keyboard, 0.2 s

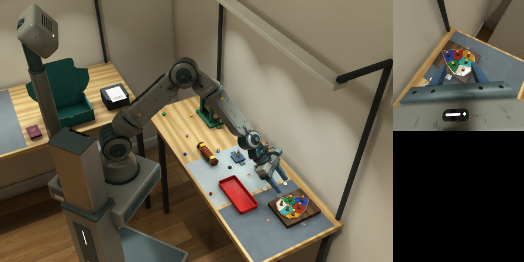R 325 1283 1154, 59 75 -31, -46 0 -89, 61. Base. Camera 1417, 0 66 75, 100 0 0

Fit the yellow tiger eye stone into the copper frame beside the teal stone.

> r1 w8 z40
